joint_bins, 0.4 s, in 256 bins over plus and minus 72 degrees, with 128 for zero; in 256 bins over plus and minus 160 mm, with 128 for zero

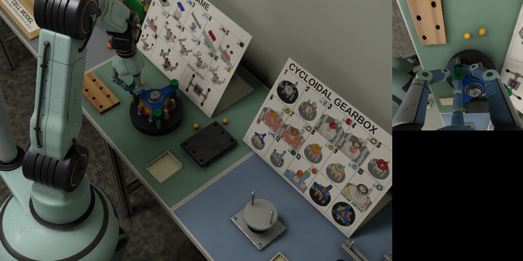R joints -33 12 123 -7 39 72, 311 211 106, -1 -1 -100, 83 -55 0, 18, tips 0 -16 146, 16 8 146, -14 9 145. Torso joints 270. Base. Camera -164 -708 1265, 37 46 -81, 78 -62 0

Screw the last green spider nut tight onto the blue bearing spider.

128 128 128 129 128 160 29 128 128 128 128 128 128 128 128 128 128 128 128 128
